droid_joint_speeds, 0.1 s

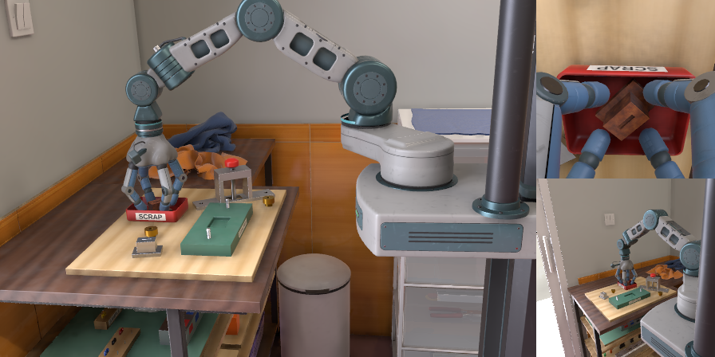R joints 55 -62 48 77 0 55 54, 625 -81 47, 0 0 -100, 68 -73 0, 48, tips 0 -33 157, 35 0 157, 0 34 157, -35 0 157. Torso joints 565. Base. Camera 194 1112 502, 14 -94 -31, -99 -13 -4

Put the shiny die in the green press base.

[0.00, -0.01, -0.12, 0.02, 0.00, 0.09, 0.01, 0.70, 0.000, 0.000, 0.000, 0.000, 0.000, 0.000, 0.000, 0.000, 0.000, 0.000, 0.000, 0.000, 0.001, 0.000, 0.000, 0.00]
